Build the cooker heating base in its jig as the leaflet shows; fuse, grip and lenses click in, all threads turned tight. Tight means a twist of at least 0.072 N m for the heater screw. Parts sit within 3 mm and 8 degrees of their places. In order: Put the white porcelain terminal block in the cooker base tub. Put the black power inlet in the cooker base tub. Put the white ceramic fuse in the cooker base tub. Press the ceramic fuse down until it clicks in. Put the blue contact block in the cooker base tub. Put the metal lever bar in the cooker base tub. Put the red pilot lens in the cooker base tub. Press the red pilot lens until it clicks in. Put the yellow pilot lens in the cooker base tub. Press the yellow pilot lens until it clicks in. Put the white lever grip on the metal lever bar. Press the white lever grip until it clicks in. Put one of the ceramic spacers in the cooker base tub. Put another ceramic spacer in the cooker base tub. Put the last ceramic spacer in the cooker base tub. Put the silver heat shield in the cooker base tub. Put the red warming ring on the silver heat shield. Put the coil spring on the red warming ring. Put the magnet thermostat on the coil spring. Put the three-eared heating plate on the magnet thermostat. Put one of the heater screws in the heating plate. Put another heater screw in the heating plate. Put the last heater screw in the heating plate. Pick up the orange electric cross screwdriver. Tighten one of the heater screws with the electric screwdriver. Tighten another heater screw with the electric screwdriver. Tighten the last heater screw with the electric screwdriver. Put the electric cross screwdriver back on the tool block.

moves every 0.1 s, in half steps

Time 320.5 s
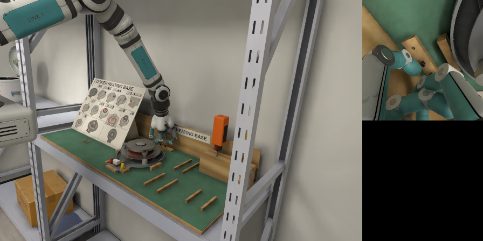C517 R492605500511595528415495552017t500484633i486506611m510513633r490513633l522507587e437470431

hold
hold
R502510502i498500497l499499504
R504522506
R504524506
R504518504i498500497
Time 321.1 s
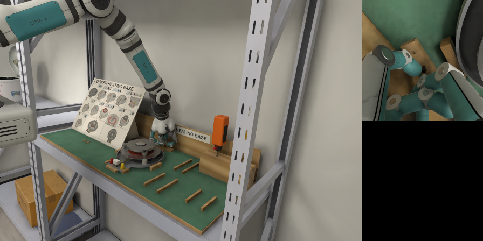C517 R493609501511595528415495552017t500484633i487505613m510513633r490513633l522507587e438474433

R502512502
R500510500
R500508500
R500506500
R500504500
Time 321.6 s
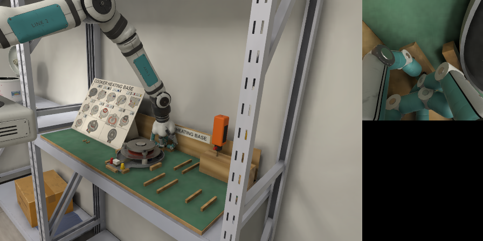C517 R494612502511595528415495552017t500484633i487505613m510513633r490513633l522507587e439476434

R500504498
hold
hold
R502500496
R502498494
hold
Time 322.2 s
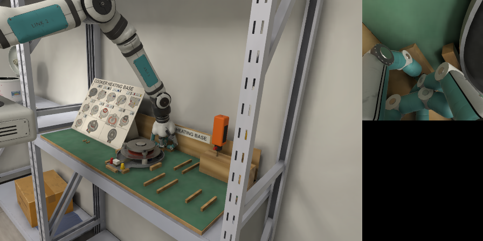C517 R494612502511595528415495552017t500484633i487505613m509513632r490513633l522507587e439477434

hold
hold
Rt500502501m499498500r501499500
hold
Rt500504498
Rt500503499m499498500r501499500
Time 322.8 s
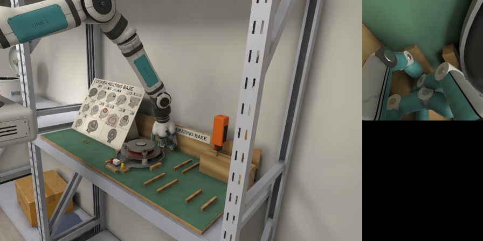C517 R494612502511595528415495552013t500487632i487505613m508511632r491512633l522507587e439477434

Rt500502501r501499500
Rt500505498r501499500
Rm499499500r501499500
Rt500505497m499499500r501499500
Rt500504497m499499500r501499500
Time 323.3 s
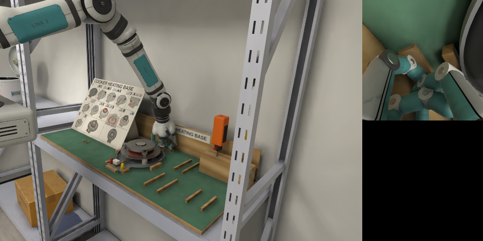C517 R494612502511595528415495552007t500492630i487505613m507510632r492511633l522507587e439477434

Rt500505497
hold
Rt500505497
hold
Rr501498499
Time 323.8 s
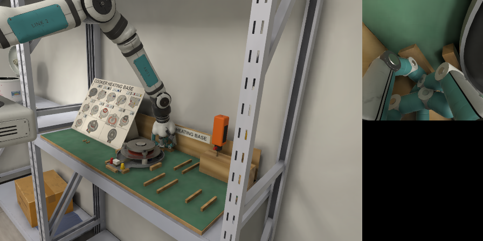C517 R494612502512595528415495552006t500494630i487505613m507510633r492512634l522507587e439477434

hold
hold
hold
hold
hold
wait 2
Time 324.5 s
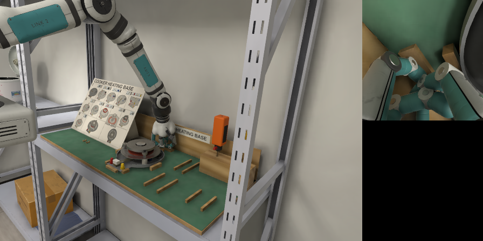C517 R494612502511595528415495552006t500494630i487505613m507510633r492512634l522507587e439477434

hold
R500498498
R500496498
R500494496
R500492496
R500490496
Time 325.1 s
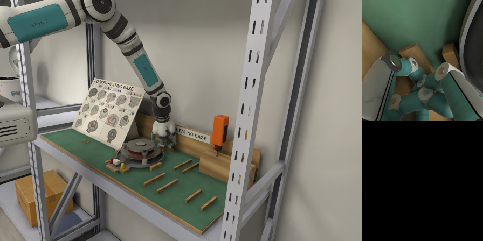C517 R494611501511595528415495552006t500495630i487505613m508510634r491511634l522507587e439476434

R500490496
R500490496
R500490498m499499499
R498488496
R498486494
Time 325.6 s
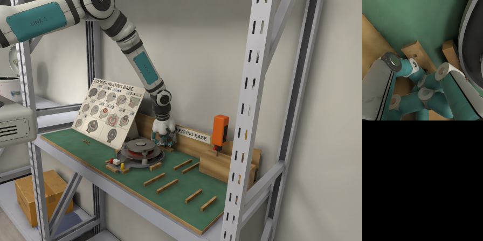C517 R494609501511595528415495552003t500496629i487505613m507510633r492510633l522507587e439474433

R498480494
R498480492
R498486494
hold
hold
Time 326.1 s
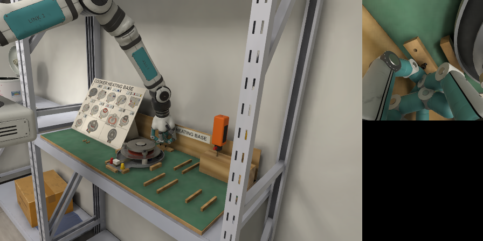C517 R493606500512595528415495552003t500496629i487505613m507510633r492510633l522507587e438472432

hold
R489474483i492502484l498500506
R476448465
R462430446i493501484
R455426434
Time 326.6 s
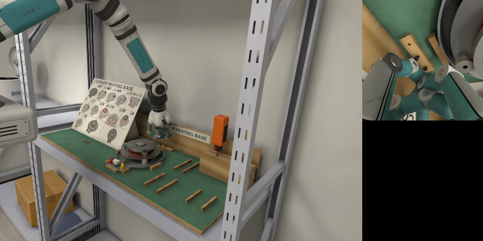C517 R489597494512595529415495552003t500496629i486506611m507510633r492510633l521507587e433462427

R465428432
R481440441
R492466466
R499488488
hold
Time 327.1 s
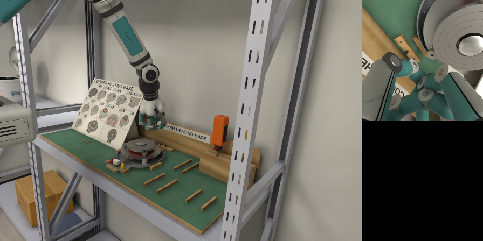C517 R483585483512595529415495552003t500496629i486506611m507510633r492510633l521507586e426450417

hold
Rt500513497
Rt500506508
Rt500503508
Rt500499507
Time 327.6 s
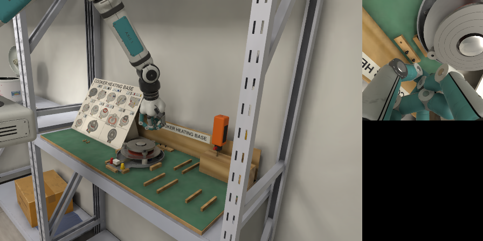C517 R483585483512595528415495552005t500502635i486506611m508512635r491512635l521507586e426450417

Rt500498505
Rt500498504
Rt500498503
Rt500497503
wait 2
Rt500495492i527490531m498498500r502498500l466489554
Rt500490490i589470540m500501500r500501500l404469564
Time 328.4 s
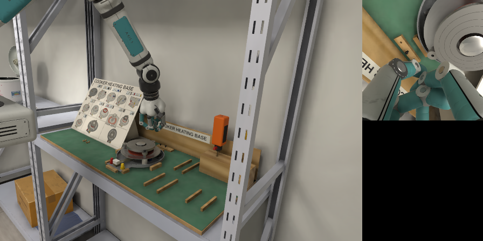C517 R483585483511595528415495552005t500494640i495500628m507509633r493512635l517505610e427450417

Rt500486493i622460513m503504499r498503499l368457536
Ri609468496m502501497r498502498
Rt500498497i556483477m502501499
hold
Rt500500499i508498493l492497493
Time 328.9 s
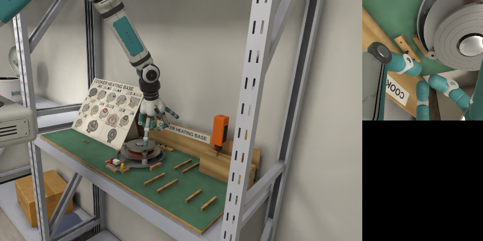C517 R483585483511595528415495552016t500484633i609464632m509513633r491513632l390464632e427450417

hold
Rt500500499
Rl499500499
hold
Ri499500500
Ri492503506l508503506
Ri481506514l519506514
Ri481506513l519506513
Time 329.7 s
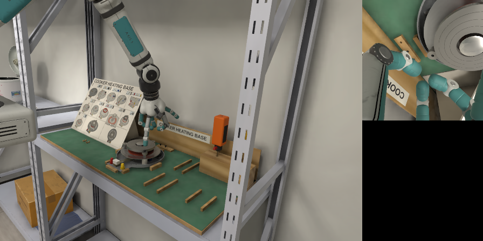C517 R483585483512595528415495552016t500484632i605466635m509513633r491513632l395466635e427450417

Ri480507511l520506511
Ri479507509l521507510
Ri478507508l521507508
Ri478507506l522507506
Ri478507504l522507504
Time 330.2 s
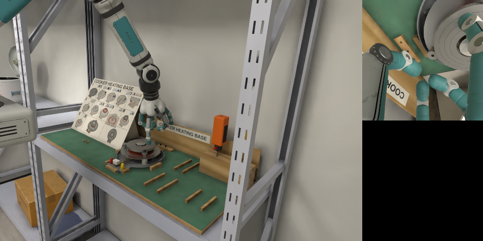C517 R483585483511595528415495552016t500484632i572476651m509513633r491513632l427476651e427450417

Ri483506502l522507503
Ri487504500l522507501
Ri491503499l522507499
Ri493502498l522507497
R500496498i493502498l521507496
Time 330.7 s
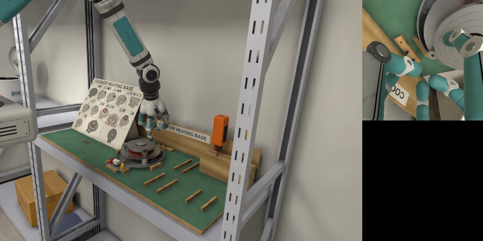C517 R483585483511595528415495552016t500484632i552483651m509513633r491513632l460487652e427450417

R502478498i493502498l521507494
R508454498500500502500i493502497l520507492
R514426499502498502500i494502497l519506491
R518410499502498504500l518506489
R518408501i498501499l517506488
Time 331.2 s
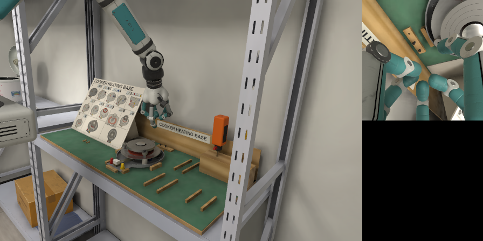C517 R486571483510595529415493552016t500484632i542486647m509513633r491513632l490497641e423445412

R516418501502498502500l516505487
R514436501504498502500l515505486
R510452498l514504485
R504472498500500502500l513504484
Rl511505483
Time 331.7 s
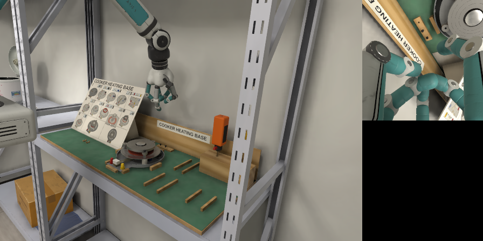C517 R489555483508595531414491551017t500484632i541487647m510514633r491513632l513503620e419441407

Rl508504484
Rl505502487
R500498498l503501490
Rl501500491
Rl500500492
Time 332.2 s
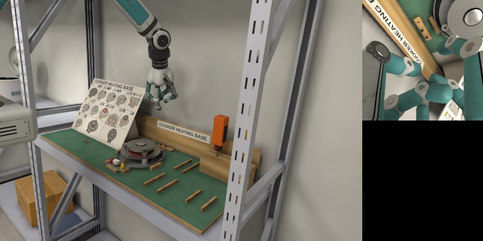C517 R489555483508595531414490551017t500484632i541487647m510513633r491513632l521507600e419441407

Rl499500493
hold
Ri494502500
Ri491503502
Ri488504500
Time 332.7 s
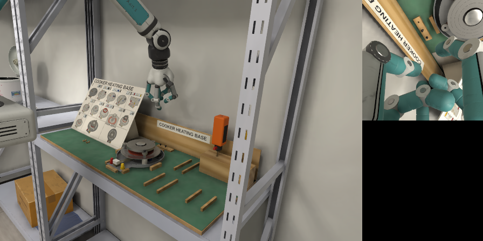C517 R489555483508595531414490551017t500484632i537488648m510513633r491513632l520507593e419441407

Ri480506493
Ri480506492
Ri481506491
Ri483506489
Ri484506488
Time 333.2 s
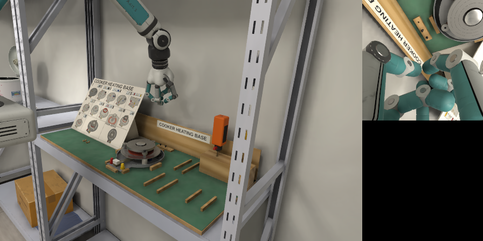C517 R489555483508595531414490551017t500484632i510497638m510513633r491513632l520507593e419441407

Ri485505487
Ri486504486
Ri487504485
Ri488504484
Ri490504484
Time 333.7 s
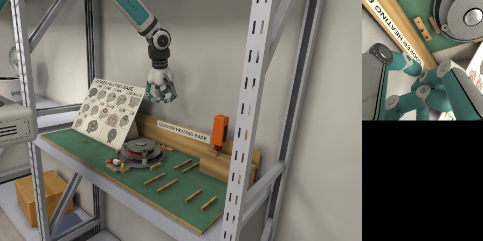C517 R489555483508595531414490551017t500484633i490503618m510513633r490513633l520507592e419441407

R500500500i491503483
R503518520502500500500i491503483
R510542544i492503483
R510576546
R509606532l499499505
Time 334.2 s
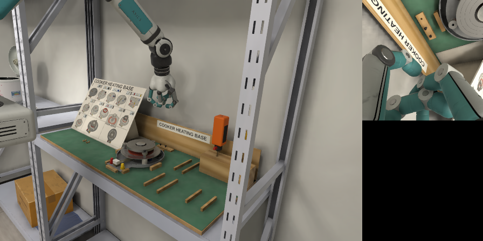C517 R491564491507595531414490551017t500484632i486505612m510513633r490513633l521508588e425447414

R503620518
R502622510i493501485
R503612514
R505602522
R505582524
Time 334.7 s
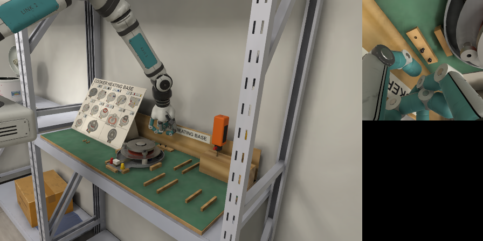C517 R492596497507595531414490551017t500484632i486505612m510513633r490513633l522507587e436464427

R503560518
R502532508
hold
hold
hold
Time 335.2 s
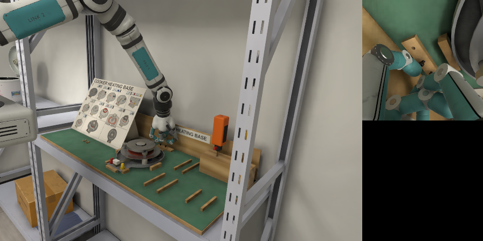C517 R493604500507595531414490551017t500484632i486505612m510513633r490513633l522507587e438471430

hold
R504512504i498500497l499499504
R506524510
R504524510
R502516506i498501497
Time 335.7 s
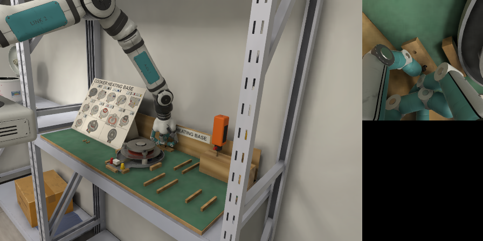C517 R494609502507595531414490551017t500484632i486504613m510513633r490513633l521507587e440475432

R500512502
R500510500
R500508500
R502506502
R502504502
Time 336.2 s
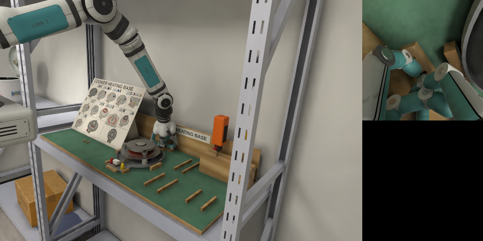C517 R494611502508595532414490551017t500484632i486504614m510513633r490513633l521507588e440477433

R502504500l499500503
hold
hold
R500500498
R498498496
hold
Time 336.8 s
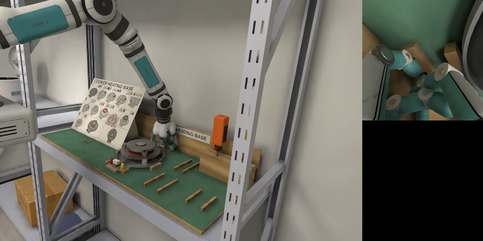C517 R494612502508594532415490551016t500484632i486505614m509513632r490513633l521507588e440477433

hold
Rt500502501m499499500r501499500
hold
Rt500502501
Rt500502501m499499500r501499500
Rt500502501m499499500r501498500
Rt500502501m499499500
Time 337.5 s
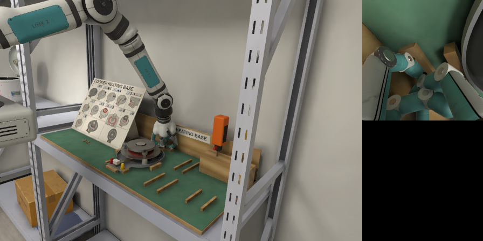C517 R494612502508595531414490551011t500487634i486505614m508511632r492511633l521507588e440477433

Rt500502501m499499500
Rt500502501m499499500r501499500
Rt500502501m499498500r501499500
Rt500504497
Rt500504497r501499500
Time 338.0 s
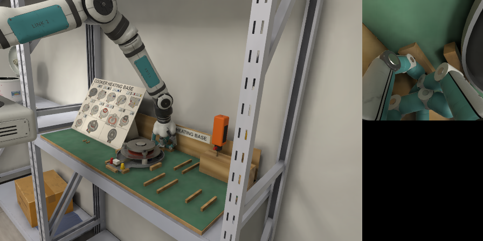C517 R494612502508595531414490551006t500491633i486505614m507510633r493510633l521507588e440477433

Rt500503498m499499500r501499500
hold
Rt500502499
Rt500503499
Rm499498499r502498499
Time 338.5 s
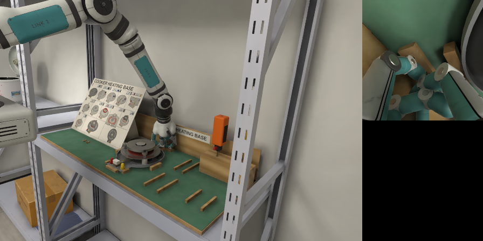C517 R494612502508595531414490551006t500493633i486505614m507510633r492510633l521507588e440477433

hold
hold
hold
hold
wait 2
R500498496
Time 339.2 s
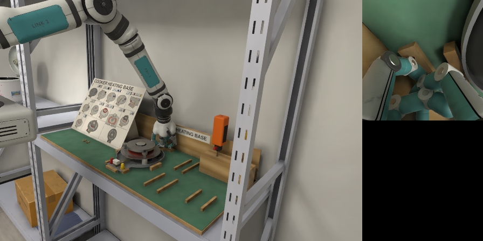C517 R494612502508595531414490551005t500494633i486505614m507510633r493510633l521507588e440477433

R500496496
R500494496
R500492496
R500490494
R500490494
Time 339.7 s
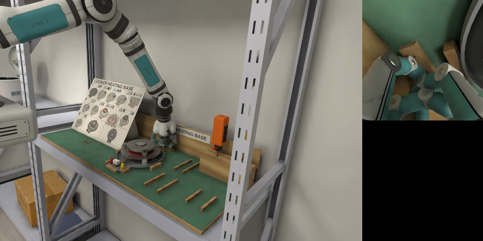C517 R494610502508595531414490551005t500493633i486505614m508510633r493510634l521507588e440476433

R500492496
R500492498
R500488496
R498484494
R498480492
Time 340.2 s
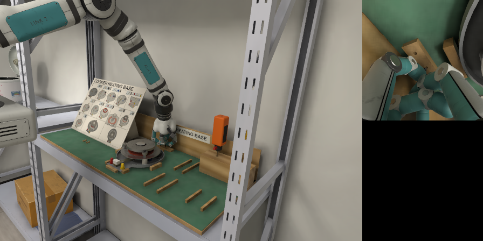C517 R494608501508595531414490551005t500493633i486505614m508509633r493510634l521507588e440474432

R498480492
R498486494
hold
hold
hold
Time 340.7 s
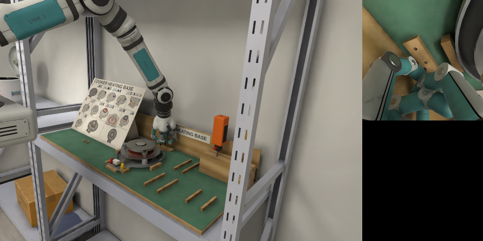C517 R493605500508595531414490551005t500494633i486505614m508509633r493510634l521507588e439472431

R494472492500508502500
R485444483498520504500
R461436470496534504500
R440444461494546506500
R432452457494552506500
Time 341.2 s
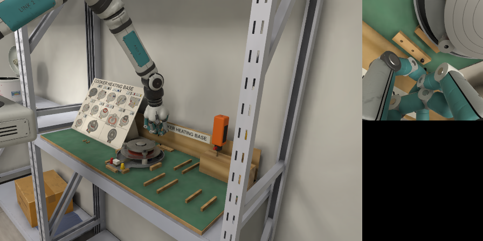C517 R484592494512596526433489573005t500494633i486505614m508509633r493510634l521507588e431460427

R432464457496552504500
R432474455498552504500
R434480457498550504500
R436486459498548502500t500503499
R438490459498548500500t500503498
